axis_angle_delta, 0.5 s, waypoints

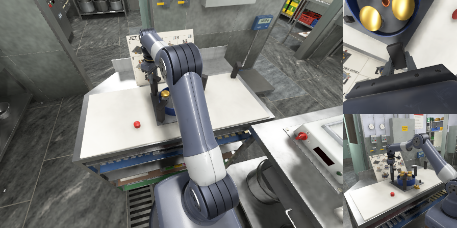R 654 79 143, 0 1 -100, -71 71 0, 30. Base. Head -14 52. Camera 15 136 647, 60 -15 -79, -24 -97 0

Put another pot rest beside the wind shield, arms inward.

position: -0.1 0.0 -1.1; gripper: 0.0
base: 0.0 0.0 0.0
